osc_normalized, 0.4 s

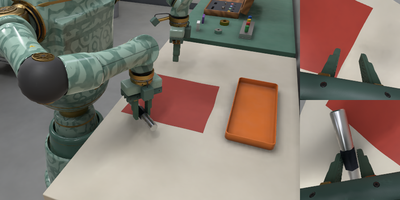R 405 -118 54, -1 -1 -100, 55 83 -2, 30. L 387 185 109, -1 1 -100, -30 95 1, 40. Base. Camera 739 -704 591, -37 72 -59, 89 46 0

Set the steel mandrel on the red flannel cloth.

[0.120, 0.414, -0.011, 0.006, 0.009, 0.614, 0.99, 0.000, 0.000, 0.000, 0.000, 0.000, 0.000, 0.27, 0.000, 0.000, 0.000]
